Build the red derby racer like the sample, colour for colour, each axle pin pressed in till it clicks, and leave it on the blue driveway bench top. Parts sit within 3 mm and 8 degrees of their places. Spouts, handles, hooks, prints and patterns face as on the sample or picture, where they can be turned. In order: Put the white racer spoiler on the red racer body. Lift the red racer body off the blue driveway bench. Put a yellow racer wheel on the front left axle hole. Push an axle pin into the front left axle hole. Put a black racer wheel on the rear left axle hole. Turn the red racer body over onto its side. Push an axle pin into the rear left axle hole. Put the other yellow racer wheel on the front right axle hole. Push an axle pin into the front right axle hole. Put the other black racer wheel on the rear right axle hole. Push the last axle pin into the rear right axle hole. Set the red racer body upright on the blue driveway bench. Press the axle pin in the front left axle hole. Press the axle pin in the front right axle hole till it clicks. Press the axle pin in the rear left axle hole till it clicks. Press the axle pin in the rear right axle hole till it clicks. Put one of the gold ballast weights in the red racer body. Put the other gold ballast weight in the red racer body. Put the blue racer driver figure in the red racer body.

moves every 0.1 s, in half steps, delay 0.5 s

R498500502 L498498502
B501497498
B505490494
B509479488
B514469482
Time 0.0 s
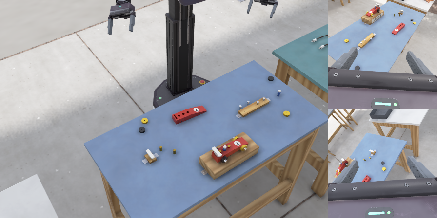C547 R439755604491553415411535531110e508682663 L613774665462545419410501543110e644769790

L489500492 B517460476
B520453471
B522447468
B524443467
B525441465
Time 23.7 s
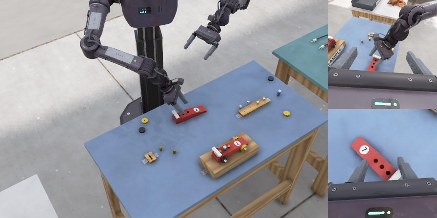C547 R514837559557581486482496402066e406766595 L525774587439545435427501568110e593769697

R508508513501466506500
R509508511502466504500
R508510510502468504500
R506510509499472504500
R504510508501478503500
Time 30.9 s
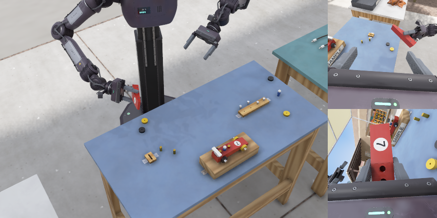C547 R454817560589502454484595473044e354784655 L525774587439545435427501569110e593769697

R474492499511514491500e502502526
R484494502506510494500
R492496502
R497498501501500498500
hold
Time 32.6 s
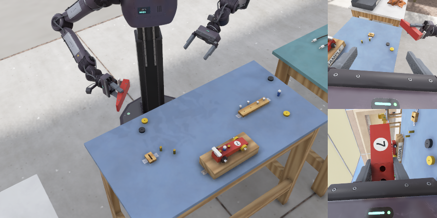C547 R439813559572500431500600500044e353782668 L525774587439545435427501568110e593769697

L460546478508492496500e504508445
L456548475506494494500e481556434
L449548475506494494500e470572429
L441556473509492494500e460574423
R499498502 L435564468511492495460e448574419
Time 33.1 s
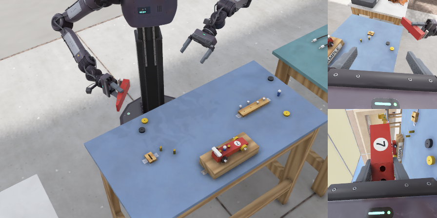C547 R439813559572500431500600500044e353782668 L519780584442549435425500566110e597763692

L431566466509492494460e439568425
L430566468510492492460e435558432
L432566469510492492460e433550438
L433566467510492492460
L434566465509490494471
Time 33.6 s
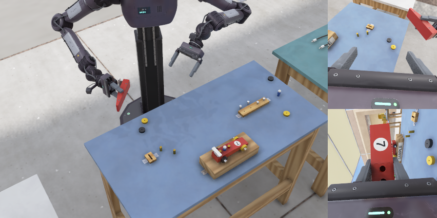C547 R439813559572500431500600500044e353782668 L504796575449557435421499561110e587781672

L436564467509490494500
L436566467509492494500
L436566467509492494500
L440570467509492494500
L445572470508492496500
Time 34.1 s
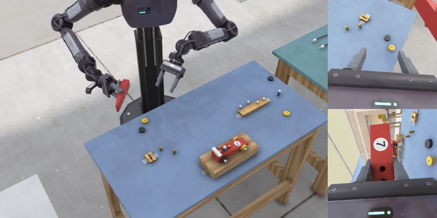C547 R439813559572500431500600500044e353782668 L484815565459566437416499554069e569795655

L458570477507492497500
L472562484507492497500
L487546494506494499500
L498528499e486504500
L503514502500498500500
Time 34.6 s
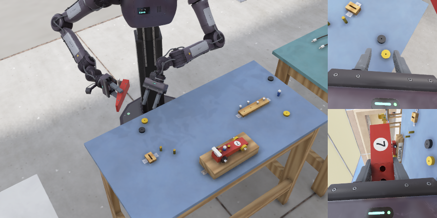C547 R439813559572500431500600500044e353782668 L466835555468574441412500548048e552798643

hold
L503498502500500500500
hold
hold
hold
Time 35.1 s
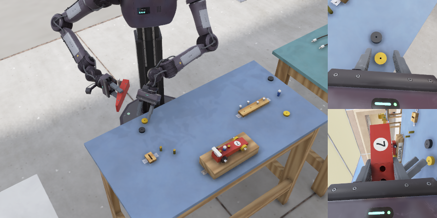C547 R439813559572500431500600500044e353782668 L462846553472577443410500544048e546799641

hold
hold
L502496504
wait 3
L503506502
L503514502
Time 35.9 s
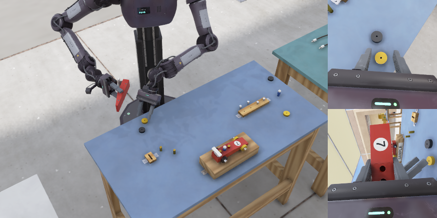C547 R439813559572500431500600500044e353782668 L462846553472577443410500544048e546799641

L502522501
L503528499
L502524501
L503516502
L501506503
hold
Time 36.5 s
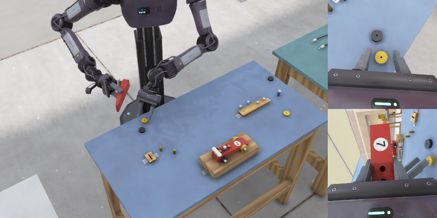C547 R439813559572500431500600500044e353782668 L462848553472577443410500544048e546799641

hold
L503498502500500500495
hold
hold
hold
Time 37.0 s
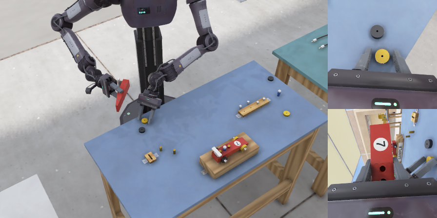C547 R439813559572500431500600500044e353782668 L462853553472577443410500544048e546799641

hold
L501500503500500500495
hold
L502498501500500500495
hold
L502498501499500502495
L501498503
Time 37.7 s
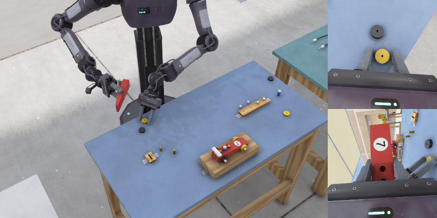C547 R439813559572500431500600500044e353782668 L463853553472577443410500544038e546799641

L502498504500500500495
hold
L502498501500500500495
hold
hold
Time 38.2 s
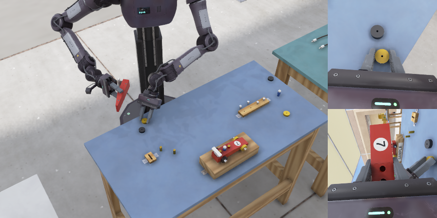C547 R439813559572500431500600500044e353782668 L462853552472577443410500544031e546799641

L501498503
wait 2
L503486502
L505472503500498500500
L508448503500494500500
R503498502 L512426501500492500500e496504502
R514498504500498500500 L518410502500490500500e489506505
R528500505500496500500 L525400505500488500500e482508505
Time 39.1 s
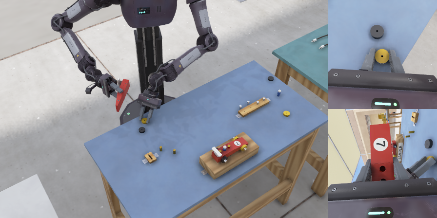C547 R439813559572500431500600500044e353782668 L462853553472577443410500544031e546799641

R550504505500492500500 L535398505500486500500e471514507
R572508507500488500500 L545402504500482500500e454520510
R591510508499486502500 L560408504500480500500e438524516
R603512509499484502500 L572418505501478498500e425524522
R605512508500482500500 L587434507501476498500e423520525
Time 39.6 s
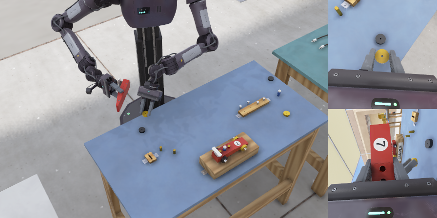C547 R441813559573500431500600500044e354784667 L466834553476577441407500538031e545800642

R606512511500482500500 L597448510500474500500e433516525
R606514511500482500500 L606466511500472500500e457512524
R607514509502482501500 L606484511501470498500e488510518
R607512509502482501500 L590512510501476498500e535508516
R604512510500484500500 L568536507500482500500e575506517
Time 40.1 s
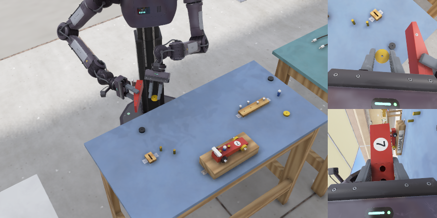C547 R464816560581500441500600500044e364795658 L481809553487577438402500521031e528806649

R593512509500486500500 L540538505500488500500
R578510509499486502500 L518528505
R552504506499490502500 L502512504
R528502505500494500500
R512500503
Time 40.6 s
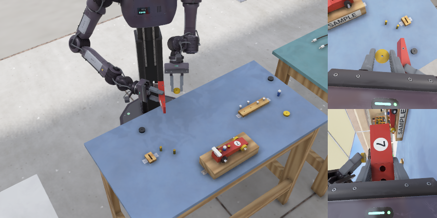C547 R494820562590500456500600500044e381804645 L508806555502577437400500496031e530809655

hold
L501500503
R499498502
hold
hold
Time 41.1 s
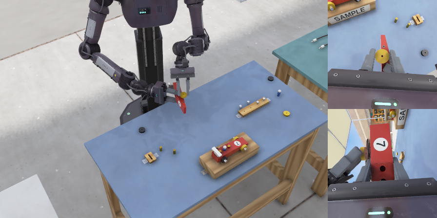C547 R510823563594500465500600500044e390806639 L512811556505578437400500493031e536809656

hold
R499498502
L498496503
hold
R499498502 L499498502
hold
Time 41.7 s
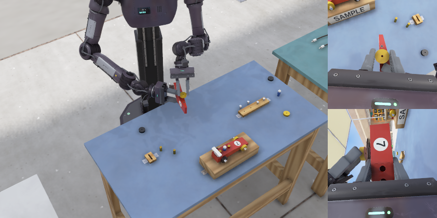C547 R510823563594500465500600500044e390806639 L511811556505578437400500493031e537809656

hold
L500500493
L503504481
L506508470
L505512467
L505514479
L503514495
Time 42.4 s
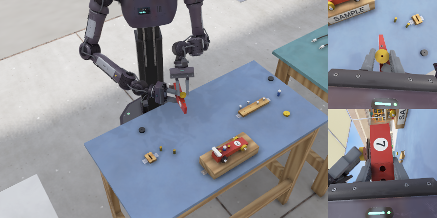C547 R510823563594500465500600500044e390806639 L511811555505578437400500493031e537809656

L501506503
hold
hold
hold
L499500502500500500510
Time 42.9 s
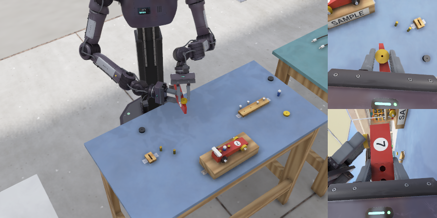C547 R510823563594500465500600500044e390806639 L512815548505578437400500493031e546805651

L501500503
hold
hold
hold
hold
L499496502
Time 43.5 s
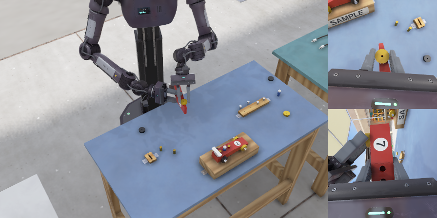C547 R510823563594500465500600500044e390806639 L512816548505577437400500493031e547804651

L499488502
L503476502
L514458507
L533448512500498500495
L559462520500496500500
L585482528500494500500e449514521
